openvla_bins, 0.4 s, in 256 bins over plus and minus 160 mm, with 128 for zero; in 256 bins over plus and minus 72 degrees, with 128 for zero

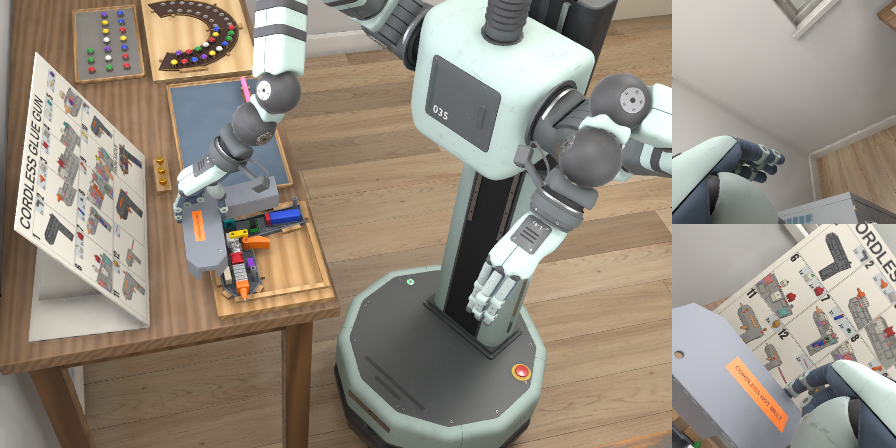R -229 -16 1355, -5 69 72, -98 12 -18, 40, tips 14 4 105, 14 74 106, 6 38 52, -8 36 46. L 210 81 1020, -4 68 73, 73 -48 49, 81, tips 13 10 103, 18 -89 104, 3 -90 105, -11 -90 102. Base. Camera 1096, 4 -68 -73

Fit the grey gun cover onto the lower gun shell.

125 128 128 128 128 128 77 128 128 128 128 128 128 128 128 128 128 128 128 128 128 128 128 128 128 255 128 128 128 128 128 128 128 128 128 128 128 128 128 128 128
